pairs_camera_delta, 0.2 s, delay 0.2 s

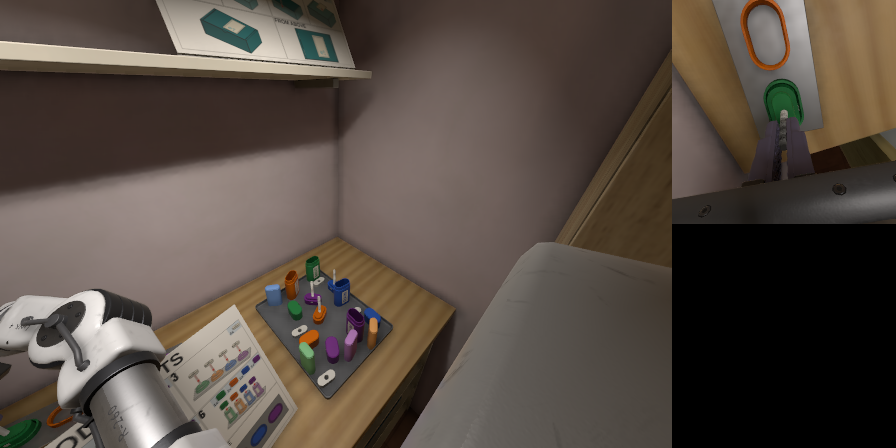R -681 392 439, -1 86 52, 56 43 -71, 7. Base. Head -42 31. Camera 651, 0 -86 -51

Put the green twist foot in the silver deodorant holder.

position x=+0 y=+2 z=+1 grip=+15 | base forward=+0 left=+0 turn_left=+0.0
